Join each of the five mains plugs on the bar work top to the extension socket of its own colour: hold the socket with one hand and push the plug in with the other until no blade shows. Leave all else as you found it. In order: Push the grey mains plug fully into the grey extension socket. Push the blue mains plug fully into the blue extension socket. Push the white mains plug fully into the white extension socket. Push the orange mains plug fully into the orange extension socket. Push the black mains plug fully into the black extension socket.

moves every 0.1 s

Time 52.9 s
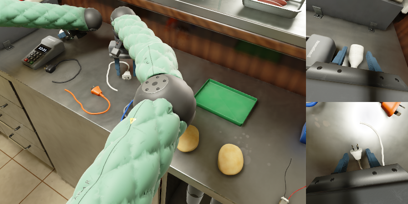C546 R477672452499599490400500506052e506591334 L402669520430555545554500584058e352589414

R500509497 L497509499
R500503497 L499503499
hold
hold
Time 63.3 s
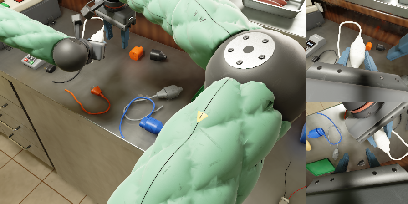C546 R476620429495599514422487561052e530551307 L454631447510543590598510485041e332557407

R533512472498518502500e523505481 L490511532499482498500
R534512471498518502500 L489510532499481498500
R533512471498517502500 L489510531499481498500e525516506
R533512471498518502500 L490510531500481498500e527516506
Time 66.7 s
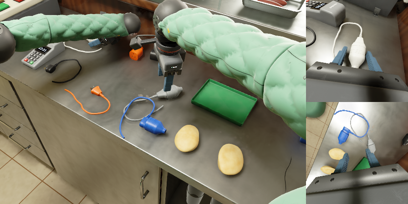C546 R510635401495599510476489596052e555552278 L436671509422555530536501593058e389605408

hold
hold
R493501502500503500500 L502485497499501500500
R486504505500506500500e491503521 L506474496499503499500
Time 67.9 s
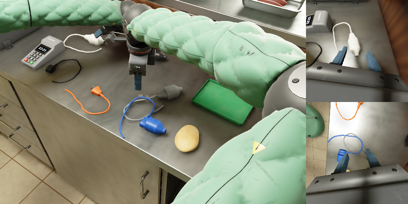C546 R490643411495599509508491599052e544551294 L448659505443569545572515567058e376590411

R477508509499511502500 L518495491492517496500
R477508510499510502500 L518495490492517496500
R477508510499510501500 L517496490492516497500
R477508509499511501500 L518497490491516497500
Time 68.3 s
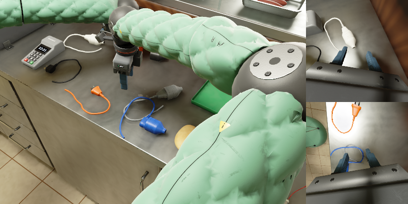C546 R480647416495600508524494597052e537552301 L456658501458577549587518546058e370588412

R477508509499511501500e480509524 L518497490491516497500
R477508510500510501500e480510524 L517496489492517496500
R477507510500510501500e481512523 L517496488492517496500
R477507509499510502500e481514523 L517497489492516497500
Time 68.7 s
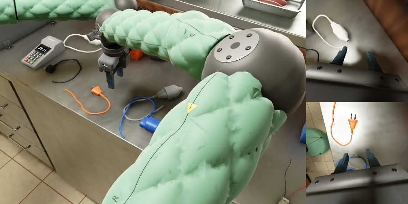C546 R471651420494600508537495593052e529552309 L462658498472584547595518524058e366587413

R477507509499510502500 L518498489492516497500
R477508510499511501500 L519497488491517497500
R477509510500511501500 L517497488491517497500
R477509510500511501500 L518497488491517496500
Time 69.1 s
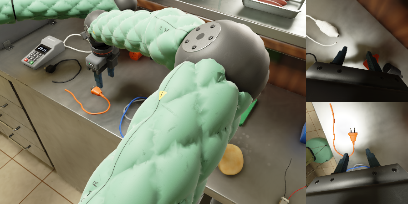C546 R460656425493600507553497585052e521553316 L471658493488591540599515495058e365588413

R478509509499510502500 L517497488492516496500
R479509508499510502500 L518497487492516497500
R483510506500509501500 L518498487492517497500
R487510505500507500500 L519499487491517497500
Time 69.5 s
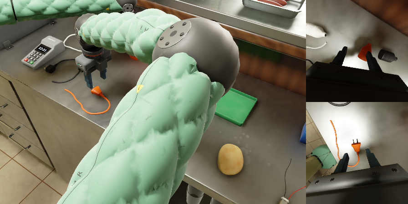C546 R453660429493600507563500578052e515556322 L477657489500595532596509473058e364590413

R493510503500504500500 L517500488492516497500
R496510500500502501500 L516501488492515497500
R500506498 L511505491494512497500
R501501498 L506509493496508498500
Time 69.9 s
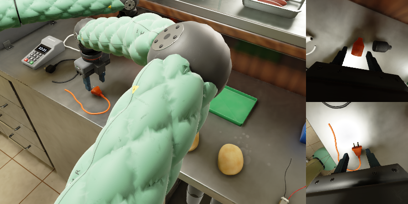C546 R451664430492599507566500575052e513558324 L484660485510598519587501451058e366594413

L502507496498504499500
hold
hold
R500498498
hold
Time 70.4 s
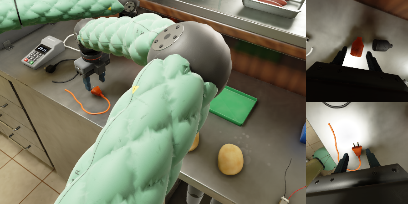C546 R451664430492599507566500575052e513558324 L484661485511598518586500450058e366595413

hold
hold
R501498498 L500498498
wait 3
R500507499 L501508499
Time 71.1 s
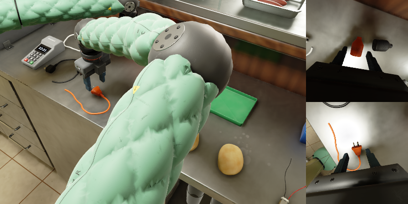C546 R451664430492599507566500575052e513558323 L484661485511598518586500450058e366595413

R500515500500501500500 L502517499
R500519500 L502523500
R500515500501501500500 L502520500
R499512499 L501515499
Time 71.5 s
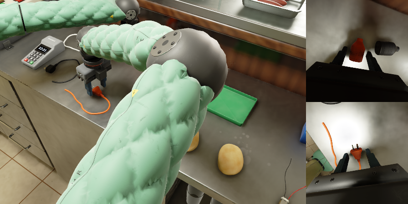C546 R451671430492599506567500575052e512562325 L485669485510598518586500450058e368600413

R499508498 L500510498
R500503498 L500504498
hold
hold
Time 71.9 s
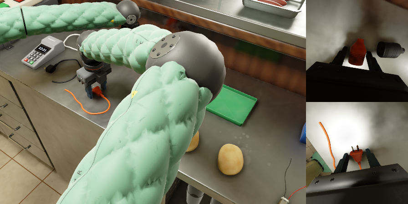C546 R450674430492599507567500574052e512563326 L485673485511598518586500450058e368602413

R500499499500500500460 L500498498500499501460
R500499499500500500460 L500498498500499501460
R500498498500500500460 L500498498500500500460
R501498498500500500490 L500498499500500500460
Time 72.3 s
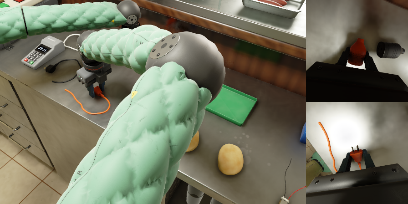C546 R451674430492599507567500574035e512564326 L485673485510598518587500450041e369601413

R500498498500500500490 L500498499500500500490
R500498499500500500490 L501498498501500500490
L500498498501500500490
hold
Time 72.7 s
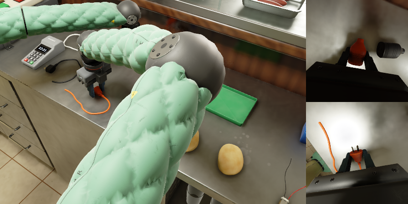C546 R451674430492599507567500574035e512564326 L485673485510598518587500450041e369601413

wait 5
L499497499
hold
hold
hold
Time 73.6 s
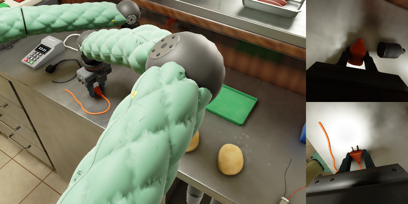C546 R451674430492599507567500574035e512564326 L485673485510598518587500450041e369601413

R500482498e498512506 L500490498e514501497
R500466498e500495498 L500482498e512497498
R500460497500500504500e504494496 L501475497500500498500e507496499
R499465497499499508500e510506497 L500474495501500496500
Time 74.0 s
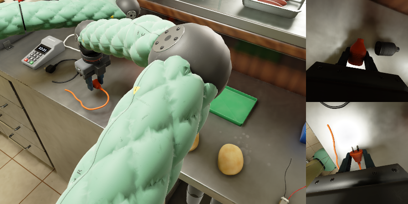C546 R450663430490599507567501574035e513558323 L485668485511598518587499450041e367598413

R498474496497499513500 L500474492501499493500
R499477497496499517500 L501473489502499491500
R500479496495499518500 L500472485502499490500
R501478495495498518500 L500472483502499490500
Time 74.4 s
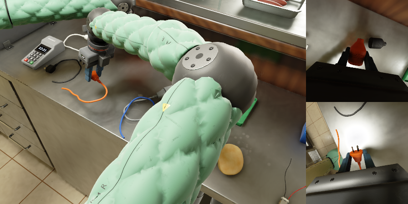C546 R450654429470595501564519575035e523565319 L485657481522595521587491451041e358594414

R501477493496498519500 L499470481502499490500
R503477492496498519500 L499470480502499490500
R505478492496498519500 L499472480502499490500
R505478492495498519500 L499473479502499490500
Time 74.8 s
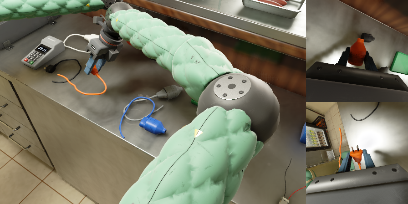C546 R451646427449586495555537575035e533575315 L485647475533591524586481452041e346592415

R506480492495499519500 L500473479502499490500
R506480492495499519500 L500473481502499490500
R508479491496499519500 L499472480502499490500
R509478491496498519500 L499471479502499490500e486499499
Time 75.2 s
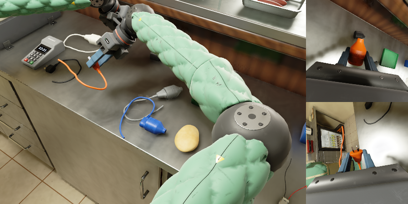C546 R454637424425565488539558572035e539587311 L484635466547583528583469453041e336590414

R509479490496498519500 L499472479502499490500
R509480490495498519500 L499472479502500490500
R510480491495498519500 L498473480502500490500
R510479491495498519500 L499471480502499490500
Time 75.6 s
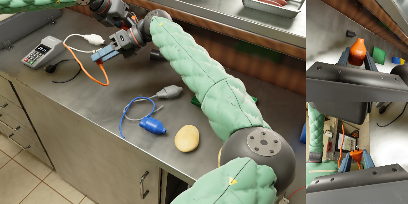C546 R458628420411542482520570569035e543598308 L484624458559575531578459452041e327589414

R510480491496499519500 L499472480502499490500
R511479490496499519500 L499472478502499490500
R511479490495498519500 L499472479503499490500e493502499
R511479491495498519500 L499472480503499490500e493501499
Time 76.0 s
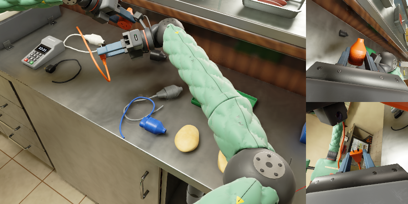C546 R462620417404516479498577564035e546608305 L483613450568564535572450453041e320588412

R511479491495498519500 L499471480502499490500e494502499
R512478491496498519500 L498471479502499490500e494504499
R512479492496498519500 L498472479502499490500e494504499
R513478493495498519500 L499472479502500490500e494503499
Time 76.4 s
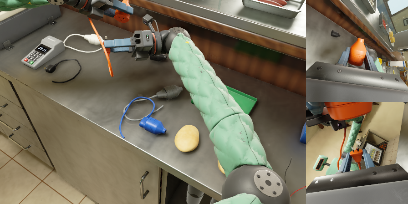C546 R466613415403492476479577560035e547618302 L482603443575554538566442452041e315588411

R513478493495499519500 L499474480502500490500
R513478494496499519500 L498478481502499492500
R513478496496498519500 L499482482502499493500
R512479500496498518500 L499485483502499494500
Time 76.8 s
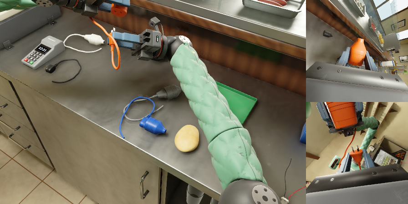C546 R473603413411462476455571554035e546628301 L481592434581542540558435451041e312589411

R509482505497499513500 L499493486501500496500
R505486508498499508500 L499499488501500497500
R502491506 L500501492
hold
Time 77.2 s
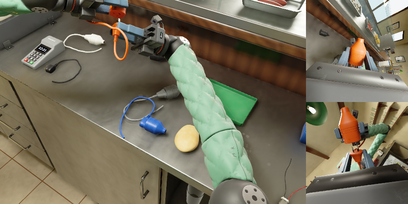C546 R475598416417450476445566550035e543631303 L481592430583538541555433450041e311592411

hold
hold
hold
R500497499500500498500
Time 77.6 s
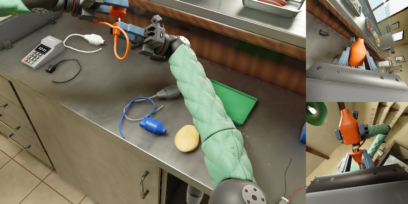C546 R475598416417450476445566550035e543631303 L481592430583538541555433450041e311592411

R500496501501499496500
R501495502
R500496502
R500495501
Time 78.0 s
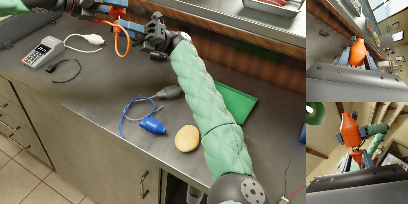C546 R475597417416453475447568550035e542629305 L481592430583538541555433450041e311592411

R500495501
R501495502
R500496502
R500496502
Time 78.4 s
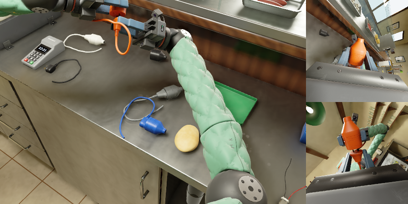C546 R476596418416453475447568550035e541628306 L481592430583538541555433450041e311592411

R500496502
hold
hold
hold
R501496502
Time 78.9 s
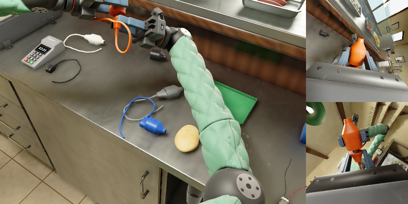C546 R476595419416453474447568550035e540627307 L481591431583537541555433450041e311592411

R501494504
R501493506
R501493506
R501492507
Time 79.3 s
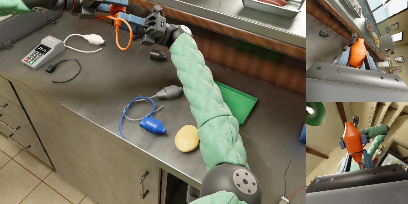C546 R476594421416453474447568550035e539626309 L481591431583537542555433450041e311592411

R501492507
R501491508
R502491508499502500500
R501492506
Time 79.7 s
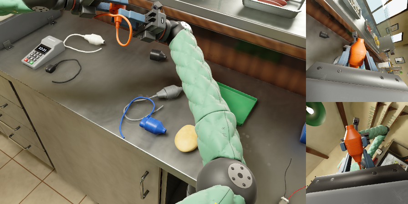C546 R476593423416454473447568550035e537624311 L481590432583536543555433450041e311592411

hold
R501496500
R501498496
R500500494
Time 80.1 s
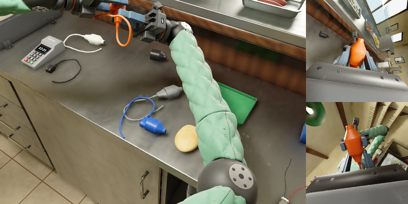C546 R476593423415453474447568551035e538625310 L481591432583536542555433450041e311592411

R500501493
R499502493
R499501494
hold
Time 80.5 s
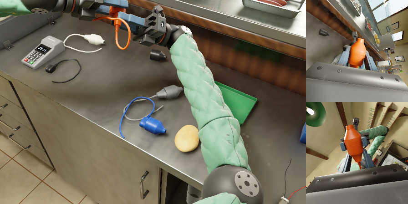C546 R476594421415453475447568551035e540627308 L481592430583538541555433450041e311592411

R500500497
R500499499
R500498500
R500497500
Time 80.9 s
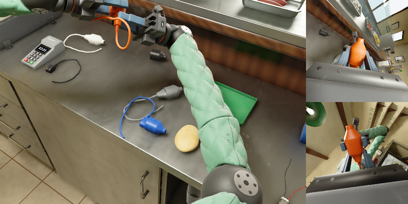C546 R476594421416453475447568551035e539626308 L481592430583538541555433450041e311592411

L500498498
R500498498
hold
R500498498500500500517
hold
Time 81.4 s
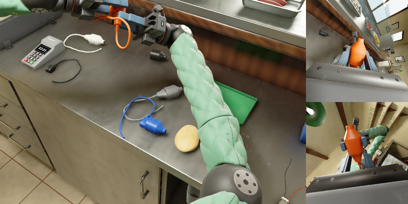C546 R476594421415453475447568551035e539626309 L481591430583537541555433450041e311592411

R501499499 L500500501500500501500
R511505502501500499500 L500507509499500504500e505496501
R521512505502501498500 L499516518498500508500
R521516505505501494500 L499524526497500512500
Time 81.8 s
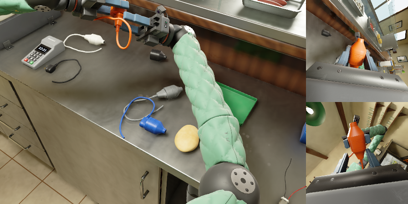C546 R479597423415454475448568552054e538626310 L481595434582542540557434451041e312590411

R519515503510501490504 L496531534497500516500
R516514501513501488500 L493533539498500518500
R514515500515500487500 L492537539498500519500e520495504
R511516501515500487500 L493538537499501519500
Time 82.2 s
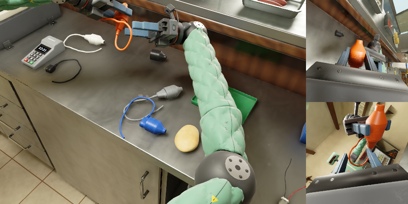C546 R484605426408471472460568561058e536620313 L481607447572559536569443455042e317588412

R504522504514501486500 L498531533497500516500
R504524505514501486500 L498532533496500515500
R504523505514501486500 L498530533496500515500
R501524506514501486500 L497530533496500515500
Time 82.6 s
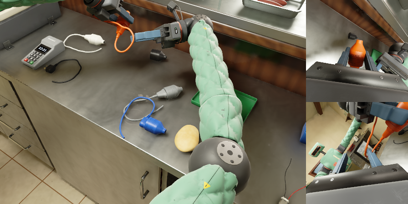C546 R487616429405499469475559576058e532615317 L479623464555577532581460457041e326587413

R502524505514501486500 L498529532496500515500
R502523505514501485500 L497530532496500516500
R503523506514502485500 L497531530496500515500e545506503
R503524506514502486500 L497533527497500515500
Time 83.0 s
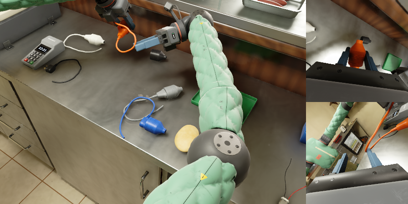C546 R488627432407524474488547587058e532610318 L478637478537589526588476459041e340588415

R503523506514502485500 L497535525497500515500
R503524507513502485500 L497540520497500515500
R504523507514501485500 L496541516497501515500
R504524507514501485500 L496540509498501514500
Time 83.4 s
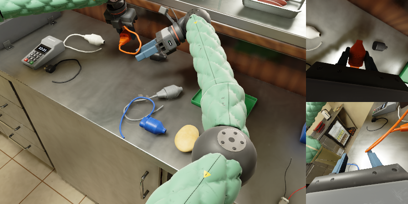C546 R488636435412545481497533594059e533607317 L477651486519596521591490461041e355592415

R505522507514502485500 L496536505498502511500
R505521507513502486500e495495505 L497533502500502507500
R506520507513502486500 L498530500
R506518507513502486500 L498524500
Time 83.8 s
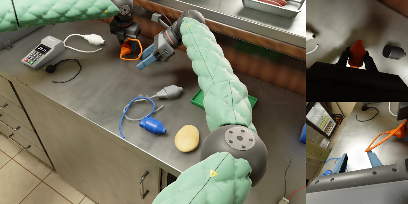C546 R490647440423564493503514599059e537603314 L477666488506598517592501461041e363597414

R505516506512501488500 L498519499501502499516
R502509503507501493500 L500508498501501499500
R501503500
hold
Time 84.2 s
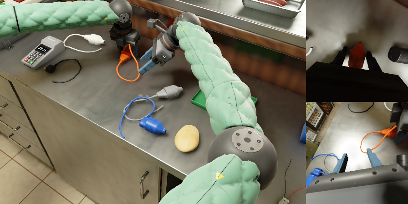C546 R491653442433574504505500600058e539601312 L476673488507598518591501459057e363600414

hold
hold
hold
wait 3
R499498498
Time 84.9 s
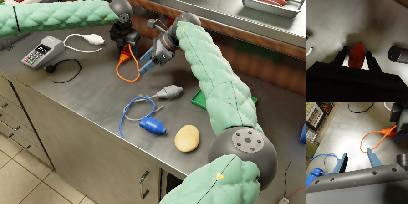C546 R491653442433574504506500600058e539601312 L476673488507598518591501459057e363600414

hold
hold
hold
L500481499
L500463499
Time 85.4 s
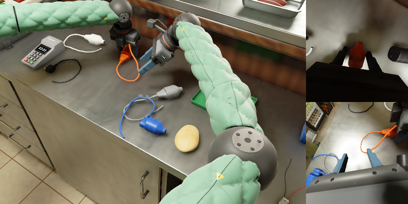C546 R491653442433574504506500600058e539601312 L476672488507598518591501459057e363599414

L501449498
L501448497500501500500
L501459498501507499500
L501473499502513498500
